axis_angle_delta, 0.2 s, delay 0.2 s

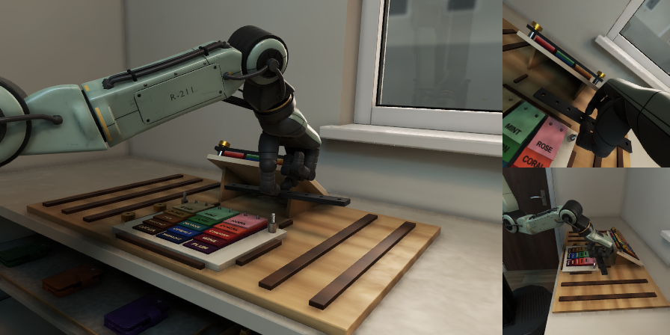R 524 -363 90, 2 3 -100, 95 -31 1, 8, tips 22 36 129, 24 73 131, 8 54 76, -14 51 68. Camera -167 -533 277, 93 31 -20, 32 -95 3

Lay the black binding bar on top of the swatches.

position: 0.6 7.9 0.0; rotation: 0.96 -0.16 -0.23 2.4; gripper: 0.0; thumb: 0.1 1.0 -0.4; index: 0.2 -1.0 -0.5; middle: 0.0 0.0 0.0; ring: 0.0 0.0 0.0
